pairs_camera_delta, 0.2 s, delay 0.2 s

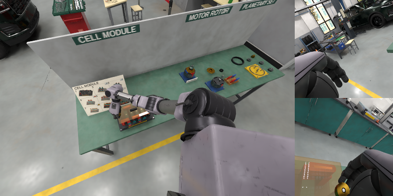R -228 133 899, 0 52 86, -22 84 -50, 22, tips 14 29 123, 22 66 124, 5 66 123, -11 41 64, -27 38 57. L -121 655 457, -27 32 91, 95 22 20, 42, tips 15 -18 124, 23 -75 125, 5 -75 125, -13 -76 122, -34 -76 109. Base. Camera 1787, 0 -52 -86

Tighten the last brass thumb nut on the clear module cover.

R: position x=-1 y=+1 z=-1 rotation rx=+0.0 ry=+5.3 rz=+8.4 grip=-16 thumb thumb_x=+5 thumb_y=+27 thumb_z=-10 index index_x=-1 index_y=-12 index_z=-4 middle middle_x=+0 middle_y=-12 middle_z=-4 ring ring_x=+0 ring_y=+0 ring_z=-5 little little_x=+0 little_y=+0 little_z=-3 | L: position x=+0 y=+1 z=-1 grip=+1 thumb thumb_x=+0 thumb_y=+0 thumb_z=+0 index index_x=+0 index_y=+0 index_z=+0 middle middle_x=+0 middle_y=+1 middle_z=+0 ring ring_x=+0 ring_y=+0 ring_z=+0 little little_x=+0 little_y=+0 little_z=+0 | base forward=+0 left=+0 turn_left=+0.0
